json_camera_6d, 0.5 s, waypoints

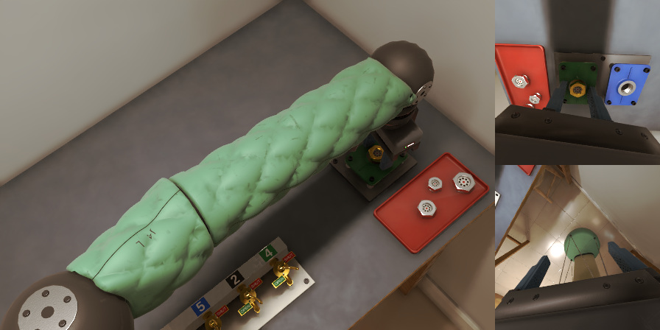R 401 192 392, 10 46 88, 99 -9 -6, 110. L 220 -23 849, 10 46 88, -45 -77 45, 40. Camera 810, -10 -46 -88
{"right": {"position": [0.401, 0.192, 0.392], "rotation": [-0.051, -0.881, 0.471, 0.994, -0.092, -0.065], "gripper": 0.110}, "left": {"position": [0.220, -0.023, 0.849], "rotation": [-0.890, 0.437, -0.129, -0.445, -0.772, 0.454], "gripper": 0.040}}

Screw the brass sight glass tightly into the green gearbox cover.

{"right": {"position": [0.401, 0.191, 0.392], "rotation": [-0.051, -0.881, 0.470, 0.994, -0.092, -0.064], "gripper": 0.110}, "left": {"position": [0.220, -0.023, 0.849], "rotation": [0.028, 0.883, -0.469, -0.995, 0.072, 0.075], "gripper": 0.040}}
